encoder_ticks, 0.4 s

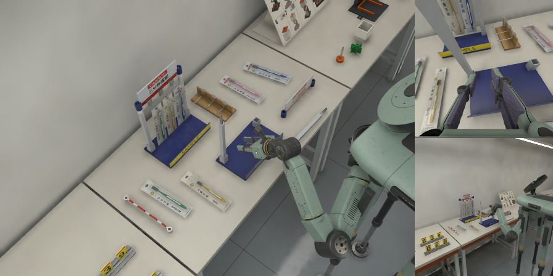R joints -119 79 56 135 93 76 -13, 561 297 138, 75 11 -65, 4 -99 -13, 30. Torso joints 581. Base. Camera -145 944 1611, 47 -31 -83, -63 -77 -6
699,2948,2683,3579,3104,2918,1898,30,581,0,0,2048

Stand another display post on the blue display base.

810,3089,2688,3635,3012,2995,1937,41,579,0,0,2048
